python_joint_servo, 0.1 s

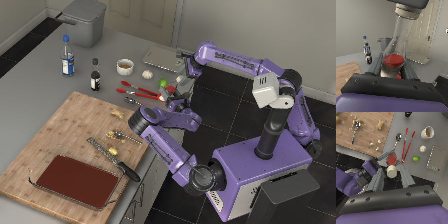R joints 158 -15 30 70 19 -66 155, 559 80 287, 38 25 -89, 91 -27 31, 45. L joints 115 28 52 116 -143 -107 -36, 616 110 184, 99 11 10, 13 -97 -21, 49. Torso joints 732. Camera -652 851 1403, 63 -38 -68, -42 -90 11
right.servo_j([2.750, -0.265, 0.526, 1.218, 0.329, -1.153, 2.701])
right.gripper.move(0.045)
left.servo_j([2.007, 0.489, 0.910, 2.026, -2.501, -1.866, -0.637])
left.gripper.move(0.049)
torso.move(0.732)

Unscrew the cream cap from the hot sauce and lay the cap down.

right.servo_j([2.753, -0.263, 0.526, 1.221, 0.330, -1.154, 2.701])
right.gripper.move(0.005)
left.servo_j([2.008, 0.489, 0.911, 2.027, -2.501, -1.867, -0.637])
left.gripper.move(0.038)
